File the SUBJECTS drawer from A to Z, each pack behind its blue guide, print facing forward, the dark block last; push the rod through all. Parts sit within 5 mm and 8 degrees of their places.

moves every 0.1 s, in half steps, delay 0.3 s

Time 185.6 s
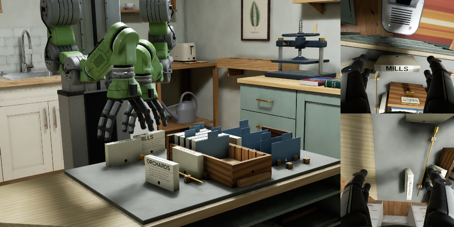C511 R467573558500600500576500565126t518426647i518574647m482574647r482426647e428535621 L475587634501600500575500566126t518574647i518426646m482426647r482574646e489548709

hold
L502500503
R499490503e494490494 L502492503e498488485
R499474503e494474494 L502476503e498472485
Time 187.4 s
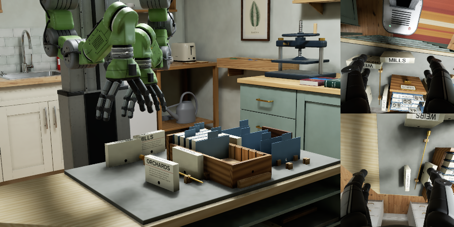C511 R466560558500600500576500565126t518426647i518574647m482574647r482426647e428522621 L475574634500600500575500566126t518574647i518426646m482427647r482574646e489534709

Lt500493500i500512500m500511500r500488500
Lt500495500i500512500m500511500r500488500
Lt500495500i500512500m500511500r500488500
L502502503t500493500i500512500m500511500r500488500
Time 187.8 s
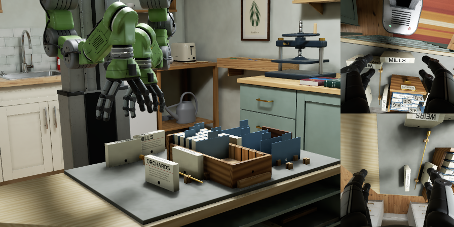C511 R466560558500600500576500565126t518426647i518574647m482574647r482426647e428522621 L475574634500600500575500566105t518561647i518440646m482440647r482560647e489534709

Lt500492500i500512500m500512500r500488500
Lt500491500i500512500m500512500r500488500
Lt500491500i500512500m500512500r500488500
Lt500491500i500512500m500512500r500488500
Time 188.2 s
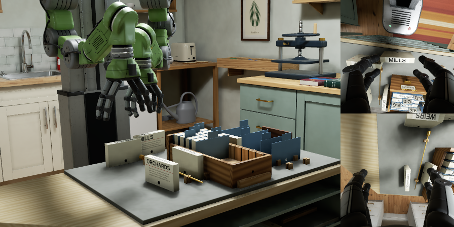C511 R466560558500600500576500565126t518426647i518574647m482574647r482426647e428522621 L475574634500600500575500566083t518554647i518455646m482453647r482545647e489534709

Lt500491500i500512500m500512500r500488500
Lt500489500i500512500m500512500r500488500
Lt500488500i500512500m500513500r500488500
Lt500487500i500505500m500506500r500495500
